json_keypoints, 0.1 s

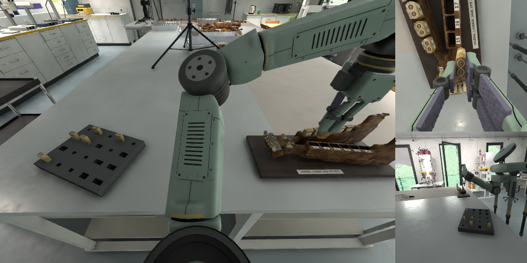R 541 -359 196, -1 1 -100, -99 16 1, 13. Base. Head -1 43. Camera 239 -1 451, 73 -1 -68, -1 -100 0
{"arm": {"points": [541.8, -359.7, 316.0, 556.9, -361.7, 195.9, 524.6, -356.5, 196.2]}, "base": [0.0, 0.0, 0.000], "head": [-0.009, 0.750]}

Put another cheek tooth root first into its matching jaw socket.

{"arm": {"points": [541.6, -415.7, 315.2, 555.7, -417.6, 195.2, 527.6, -413.6, 195.2]}}
